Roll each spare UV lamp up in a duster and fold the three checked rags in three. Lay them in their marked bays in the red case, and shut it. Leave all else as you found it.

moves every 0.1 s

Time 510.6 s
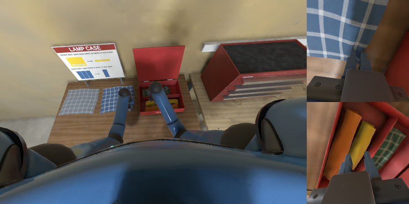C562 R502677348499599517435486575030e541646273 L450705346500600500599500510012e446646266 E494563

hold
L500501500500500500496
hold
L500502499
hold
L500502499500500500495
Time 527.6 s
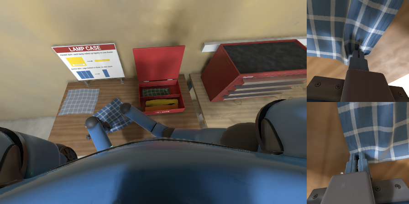C562 R456705317500600500442500581008e523642274 L411703294500600500566500425001e456647227 E494563

hold
hold
hold
R500501499500500500508
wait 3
R501501500
hold
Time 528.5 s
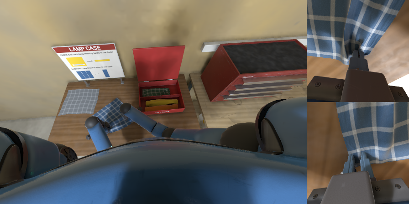C562 R456705317500600500442500581016e523642274 L411703294500600500566500425001e456647228 E494563

R501501500500500500492
R500502500
hold
R501501500
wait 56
R500499500
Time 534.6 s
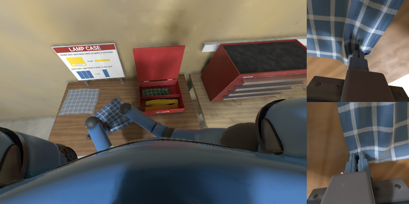C562 R456705317500600500442500581009e523642274 L411703294500600500566500425001e456647228 E494563

R500498500
R500498500
R500498500
R500498500500500500494
hold
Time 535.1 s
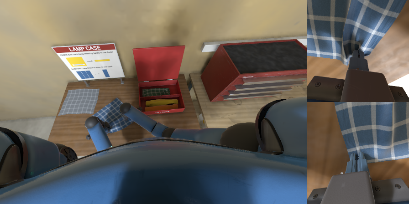C562 R456704317500600500442500581006e523642273 L411703294500600500566500425001e456647227 E494563

R500499500
hold
hold
R500498500500500500517
R500496500500500500533
